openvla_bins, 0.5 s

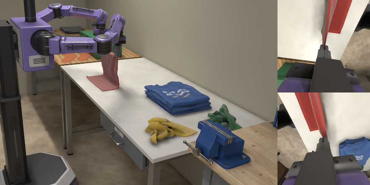R -137 -241 1992, -4 94 35, 88 -13 46, 4. L -270 -333 2216, -5 93 38, -88 14 -45, 3. Base. Camera 1546, 5 -93 -37

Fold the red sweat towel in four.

156 147 152 128 128 128 0 156 147 152 128 128 128 7 128 128 128
